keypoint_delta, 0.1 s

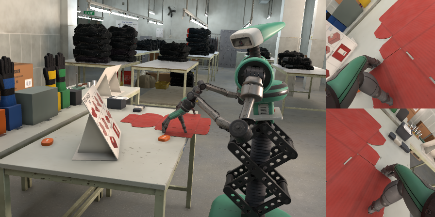R 186 507 2228, 6 100 -1, -98 6 19, 96, tips 15 -12 123, 21 106 124, 4 105 125, -13 107 122, -28 104 102. L 91 508 1768, 5 100 -2, 98 -6 -19, 96, tips 15 12 123, 21 -106 124, 4 -105 125, -13 -107 122, -28 -104 102. Base. Camera 1305, 1 21 98, 100 -5 0

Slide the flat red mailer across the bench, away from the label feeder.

R502503500504498500504501500t500505501i500490502m499499500r500494500l500496502 L502506500508495499508502500t500500500i500500500m501507502 B500500500
